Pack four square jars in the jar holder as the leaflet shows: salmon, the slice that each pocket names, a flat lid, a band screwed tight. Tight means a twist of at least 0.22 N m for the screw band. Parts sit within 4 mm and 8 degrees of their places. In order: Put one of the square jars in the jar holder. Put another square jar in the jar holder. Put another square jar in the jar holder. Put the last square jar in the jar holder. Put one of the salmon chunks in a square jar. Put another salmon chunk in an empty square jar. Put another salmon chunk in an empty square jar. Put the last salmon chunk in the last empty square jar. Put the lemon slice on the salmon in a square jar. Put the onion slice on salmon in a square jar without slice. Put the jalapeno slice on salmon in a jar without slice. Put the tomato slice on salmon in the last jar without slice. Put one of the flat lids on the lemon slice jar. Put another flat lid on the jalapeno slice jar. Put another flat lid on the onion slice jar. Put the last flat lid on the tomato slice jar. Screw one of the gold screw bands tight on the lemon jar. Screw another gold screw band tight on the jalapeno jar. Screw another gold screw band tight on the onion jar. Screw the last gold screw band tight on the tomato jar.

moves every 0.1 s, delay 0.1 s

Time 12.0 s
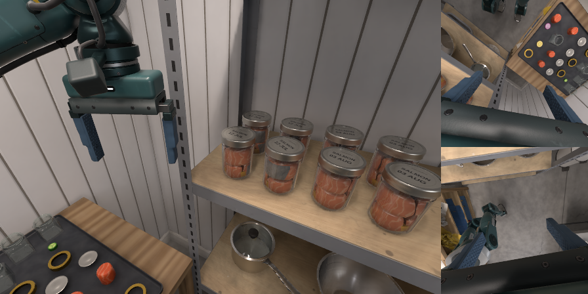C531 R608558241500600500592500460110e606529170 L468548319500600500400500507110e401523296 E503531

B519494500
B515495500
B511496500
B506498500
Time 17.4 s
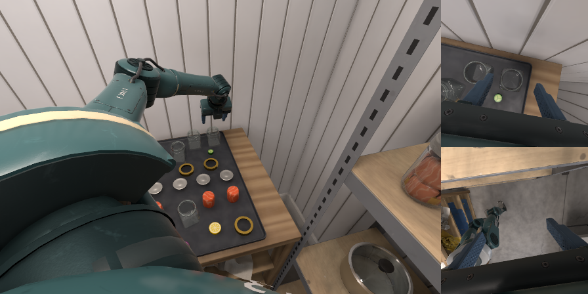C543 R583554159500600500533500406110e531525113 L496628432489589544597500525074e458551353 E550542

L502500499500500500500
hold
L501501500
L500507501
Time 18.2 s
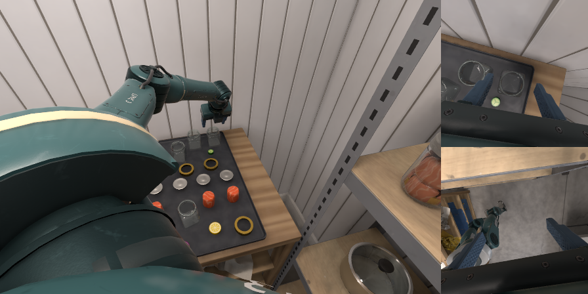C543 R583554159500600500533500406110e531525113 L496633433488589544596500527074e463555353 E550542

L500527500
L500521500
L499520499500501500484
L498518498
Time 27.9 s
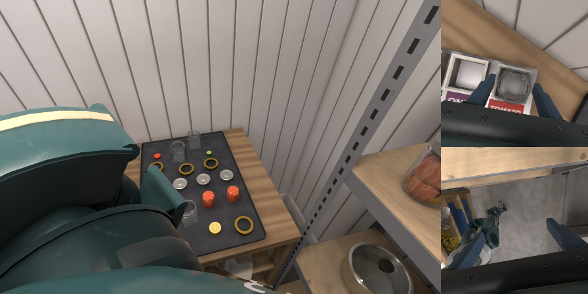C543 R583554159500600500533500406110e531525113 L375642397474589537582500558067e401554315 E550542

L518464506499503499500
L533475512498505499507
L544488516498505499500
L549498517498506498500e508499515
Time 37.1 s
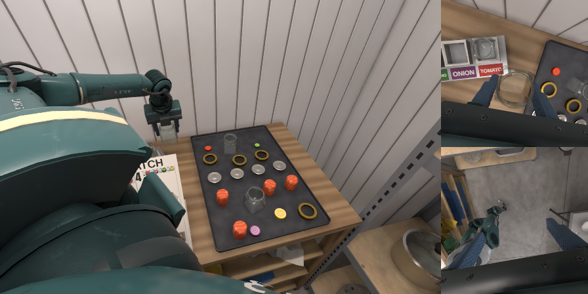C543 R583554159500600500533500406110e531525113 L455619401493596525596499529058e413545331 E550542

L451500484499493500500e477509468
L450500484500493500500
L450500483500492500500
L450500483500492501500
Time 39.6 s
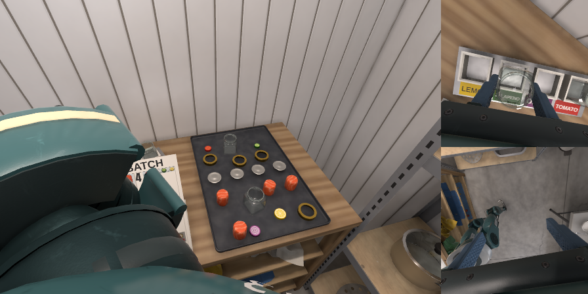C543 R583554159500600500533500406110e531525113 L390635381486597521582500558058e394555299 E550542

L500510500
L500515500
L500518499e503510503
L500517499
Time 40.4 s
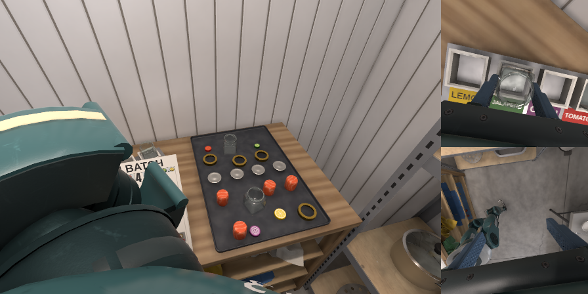C543 R583554159500600500533500406110e531525113 L390646381485597522582500558058e396560302 E550542

L501501500500500500514
L500500500500500500509
hold
hold
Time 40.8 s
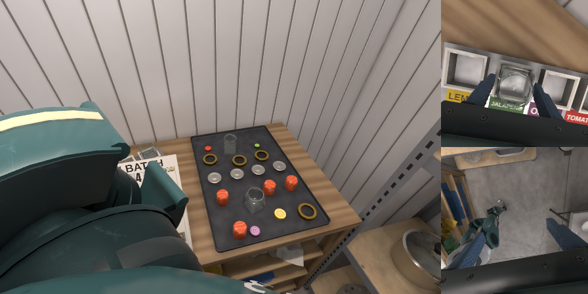C543 R583554159500600500533500406110e531525113 L390648381485597521582500558072e397560302 E550542

hold
hold
L500492500
L500482500
L500468499e494488491
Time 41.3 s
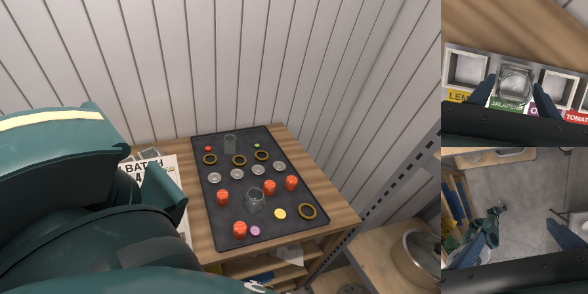C543 R583554159500600500533500406110e531525113 L390647381485597521582500558067e396559302 E550542

L503459500e494487491
L518466503499500500500e497488498
L535478507498501499507e501492508
L545490510498501499500e504495515
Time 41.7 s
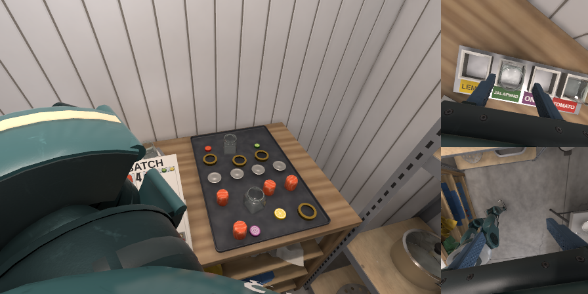C543 R583554159500600500533500406110e531525113 L394631382486597521582500558067e394554299 E550542

L550497510498501499500e507497521
L551500510498501498500e510500526
L552500510498501498500e512499528
L552501510498502498500e514496530
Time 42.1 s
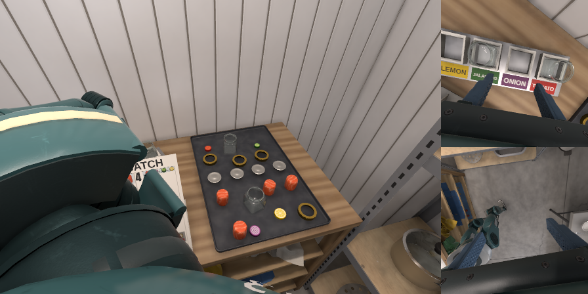C543 R583553159500600500533500406110e531525113 L412628385487597519583500556074e397552308 E550542

L551501510498502499500e516496530
L552500508498501499500e518496530
L552499507498501498500
L551499503497502498500
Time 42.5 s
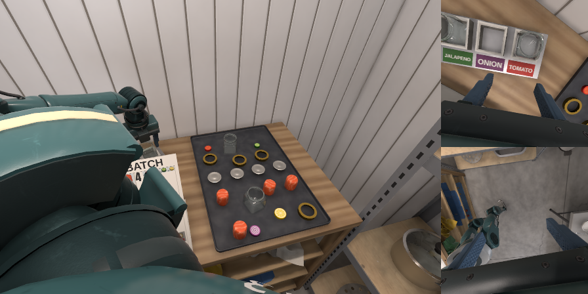C543 R583553159500600500533500406110e531525113 L438628389490598516584500554074e405550321 E550542

L552500500497502498500
L552500495498501498500
L551499492498501498500
L550500488498502498500
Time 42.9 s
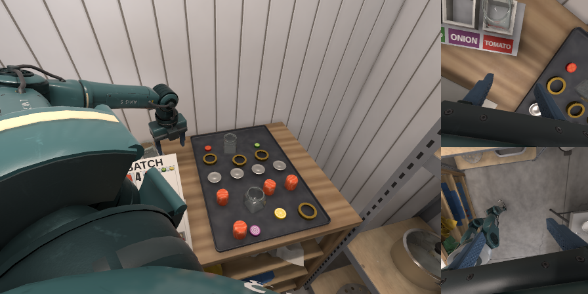C543 R583553159500600500533500406110e531525113 L459628389492599512585500553074e415546334 E550542

L550500484498502498500
L549500479498502498500
L547500476498502499500
L545500474498501499500
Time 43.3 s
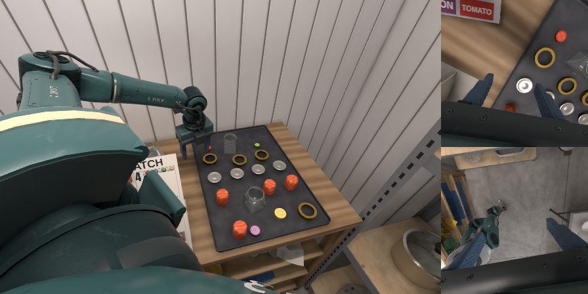C543 R583553159500600500533500406110e531525113 L484628381495600509587500550074e426543342 E550542

L544500472497501498500
L543500470497502498500
L543500470498502498500
L543501471498501499500
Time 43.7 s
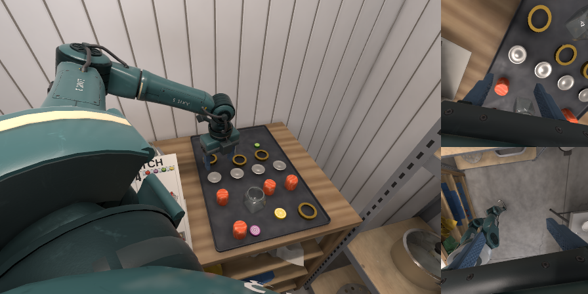C543 R583553159500600500533500406110e531525113 L504628368497600505588500548074e439542349 E550542

L543502471498501499500
L542504472498501498500
L539506474498501498500
L527509481498501499500
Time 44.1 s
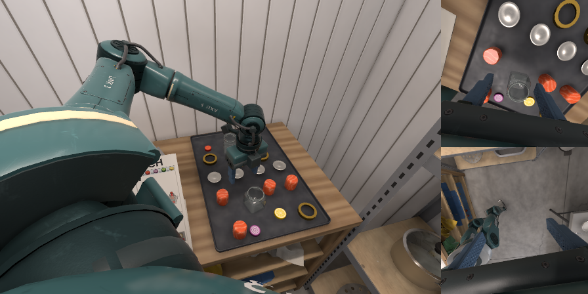C543 R583553159500600500533500406110e531525113 L522629355499600502588500547074e455542353 E550542

L515509489
L506506496
hold
L500500500
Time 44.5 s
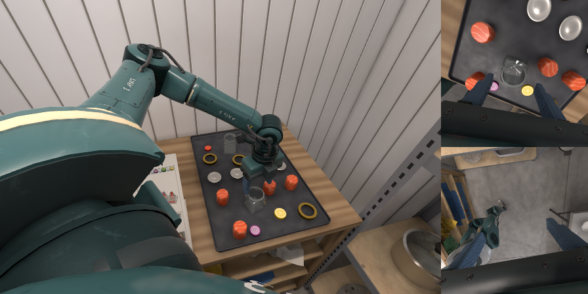C543 R583553159500600500533500406110e531525113 L530633349500600500589500546074e463544354 E550542

hold
L500501500500501500500
L500505500500503500500
L499511499500504500500e504502500
L499517499500504500500e506505500
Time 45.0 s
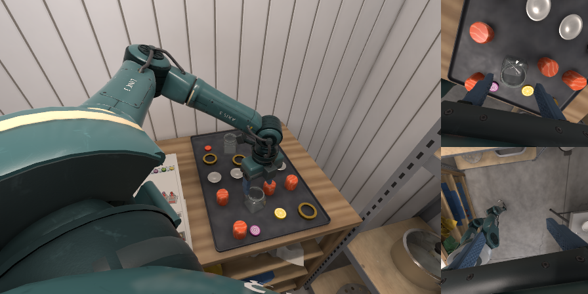C543 R583553159500600500533500406110e531525113 L531633349500600500589500545074e464544354 E550542

L500522500500503500496e508508500
L500524500e508508500
L500522500
L500518500
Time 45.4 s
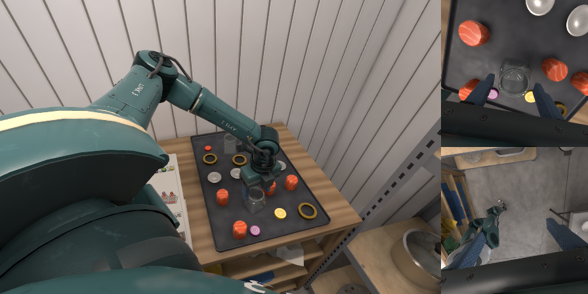C543 R583553159500600500533500406110e531525113 L530643348500600500591500540070e467547354 E550542

L499513500
L500507500
hold
hold
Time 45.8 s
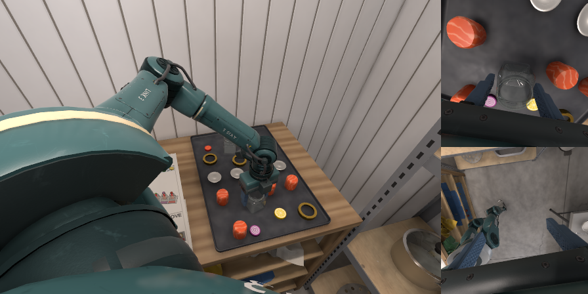C543 R583553159500600500533500406110e531525113 L530649348500600500591500540070e469550354 E550542

L500499500500500500484
hold
hold
hold
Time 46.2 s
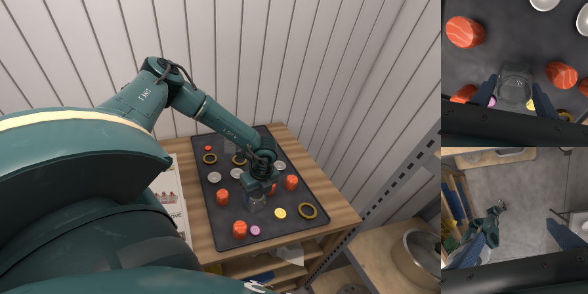C543 R583553159500600500533500406110e531525113 L530649348500600500591500540059e469550354 E550542

L500499500
L500492500500500500494
L500483500
L500479500
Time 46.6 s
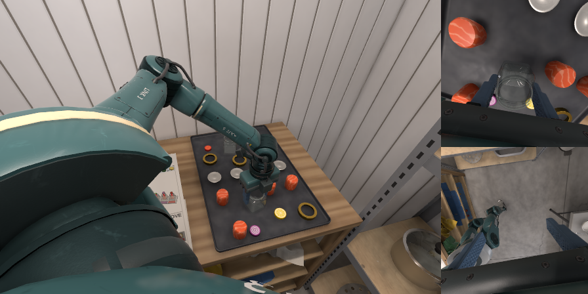C543 R583553159500600500533500406110e531525113 L530646348500600500591500540059e469549354 E550542

L500481499
L500488499
L500496500
hold
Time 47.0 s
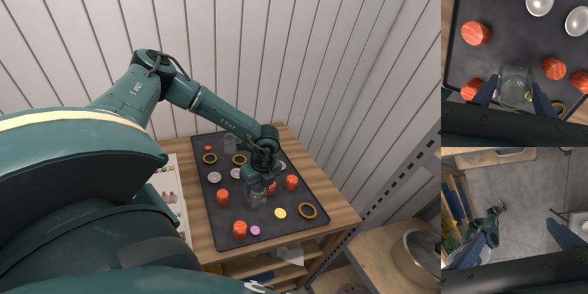C543 R583553159500600500533500406110e531525113 L530640348500600500591500540059e466546354 E550542

hold
L500492500
L498482501
L493470505
L486462511
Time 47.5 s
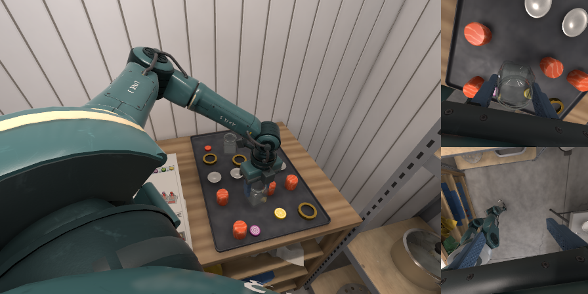C543 R583553159500600500533500406110e531525113 L530638348500600500591500540059e464545354 E550542

L477463518499499500500e467486495
L469470524499498500500e461488492
L463481527500498500500
L460490529
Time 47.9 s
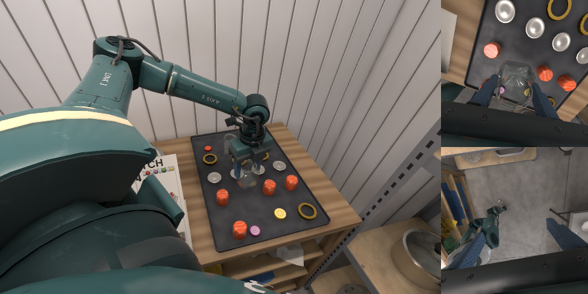C543 R583554159500600500533500406110e531525113 L520621357500600500591500542059e450539352 E550542

L459495531500498500500
L458498529
L455500526500498501500
L453500522
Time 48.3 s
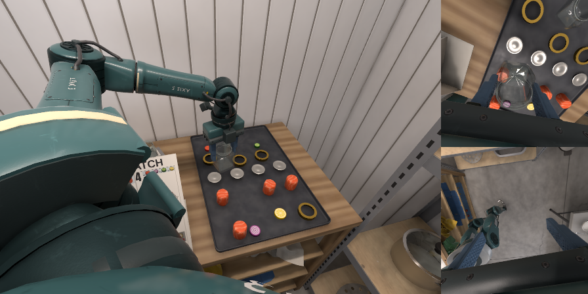C543 R583553159500600500533500406110e531525113 L502618370501600500590500544059e434541346 E550542

L452500517500498500500
L450500513
L448500508501498500500
L449500504500498500500
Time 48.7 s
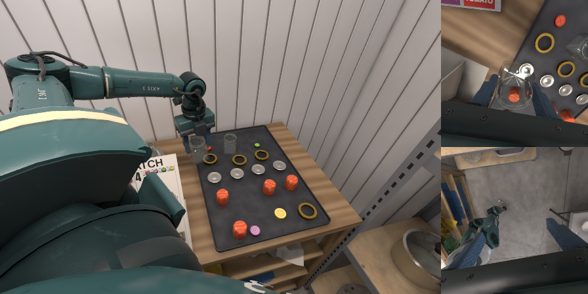C543 R583553159500600500533500406110e531525113 L481618379501600499589500546059e420544338 E550542

L450500500500498501500e473510471
L449500497500498501500
L449500494500498500500
L448499492500498500500
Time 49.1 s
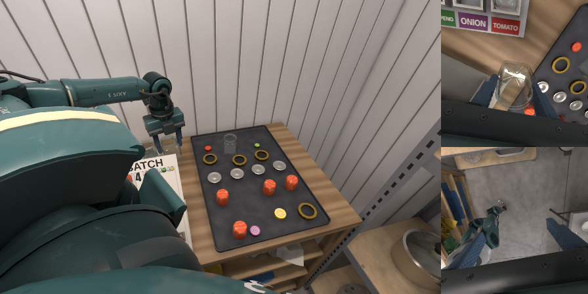C543 R583554159500600500533500406110e531525113 L458619379500600500587500549059e407548325 E550542

L449499491500498500500e481506468
L450500491e484506469
L449500491500498501500e487504472
L449500492e490502476
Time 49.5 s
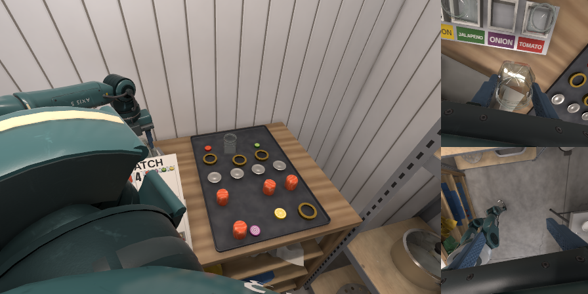C543 R583553159500600500533500406110e531525113 L435618376501600500586499551059e398550311 E550542

L449500492500498500500e491500476
L449499491500498500500e493501480
L450499491500498500500e494501481
L450500491500498500500e496500486
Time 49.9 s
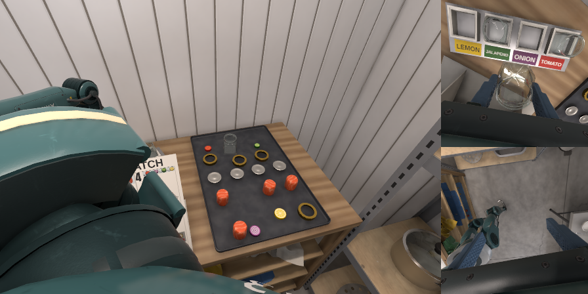C543 R583554159500600500533500406110e531525113 L411618373500600500584500554059e394551300 E550542

L449499492e497499489
L449500492500498501500e498499494
L449504491500498501500e499503497
L452509492500498500500e501505500
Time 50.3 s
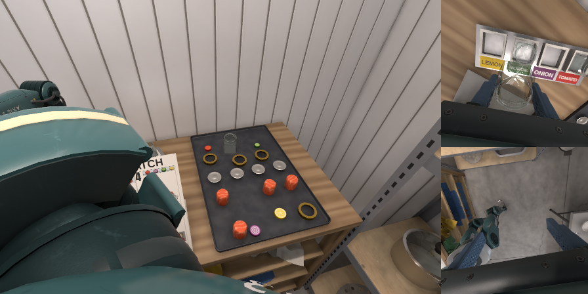C543 R583553159500600500533500406110e531525113 L389618370500600500583500556059e393550295 E550542

L463523494e503510506
L477534496e504515510
L490531499e505514506
L498521500
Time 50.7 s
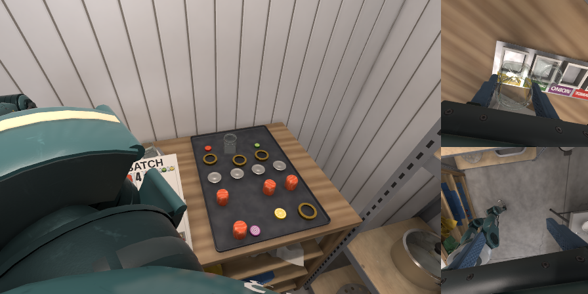C543 R583553159500600500533500406110e531525113 L372628367501600500582499558059e394555297 E550542

L501510500
hold
hold
L500505500
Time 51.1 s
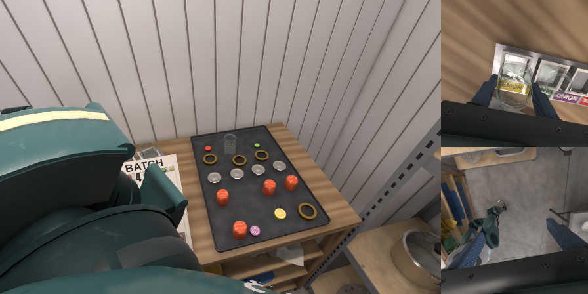C543 R583554159500600500533500406110e531525113 L371634367500600500582500557059e395558298 E550542

L500511500
L500516501
L500518501
L500517500
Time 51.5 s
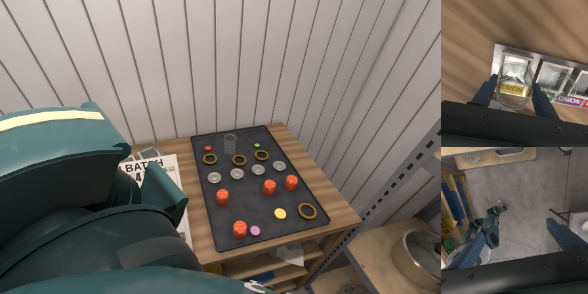C543 R583554159500600500533500406110e531525113 L371639367500600500582500558059e396560300 E550542

L500515500
L501515499
L501511499
L501505499
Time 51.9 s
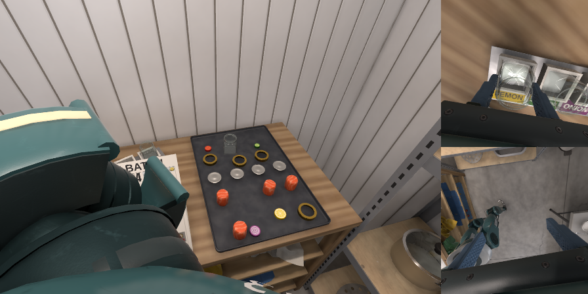C543 R583554159500600500533500406110e531525113 L371646367500600501582500557059e398564302 E550542

L501502499499499500514
L501500499499499500508
L501500499
hold
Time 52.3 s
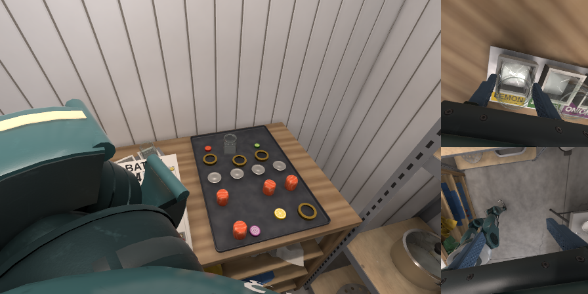C543 R583554159500600500533500406110e531525113 L371648367499600500582500557063e398564303 E550542

hold
hold
L500492500
L500482500
L500468500e493487489
